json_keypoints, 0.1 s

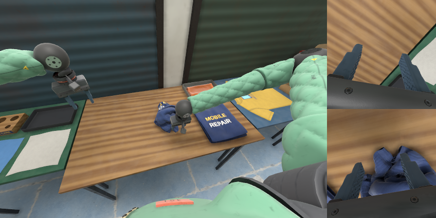R 533 -216 892, 17 -1 -99, 0 100 -1, 59. L 613 243 1132, 0 0 -100, -35 94 0, 61. Base. Head -14 46. Camera 140 -19 1504, 67 -17 -72, -25 -97 0
{"right": {"points": [512.1, -215.4, 1010.0, 533.0, -255.7, 892.1, 532.7, -176.4, 891.5]}, "left": {"points": [613.3, 243.3, 1252.4, 599.1, 281.3, 1132.4, 627.4, 205.5, 1132.4]}, "base": [0.0, 0.0, 0.000], "head": [-0.249, 0.798]}

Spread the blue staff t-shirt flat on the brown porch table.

{"right": {"points": [528.5, -217.5, 993.2, 543.0, -254.5, 874.1, 540.4, -180.3, 873.8]}, "left": {"points": [613.0, 243.0, 1252.6, 598.8, 281.1, 1132.6, 627.1, 205.2, 1132.5]}, "base": [0.0, -0.1, 0.000]}
